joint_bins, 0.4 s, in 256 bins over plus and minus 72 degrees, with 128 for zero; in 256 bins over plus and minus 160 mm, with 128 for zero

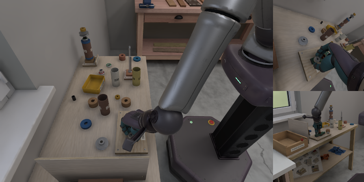R joints -31 57 8 95 111 -47 -41, 521 203 56, 0 0 -100, 69 -73 0, 26, tips 15 25 124, 23 66 125, 6 67 125, -10 40 66, -22 39 59. Torso joints 648. Base. Camera 506 493 572, 0 -71 -70, -100 -1 2

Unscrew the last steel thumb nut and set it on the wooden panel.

126 123 120 142 94 151 131 12 128 131 128 128 124 128 129 128 128 128 128 128 128 128 128 128 128 128 128
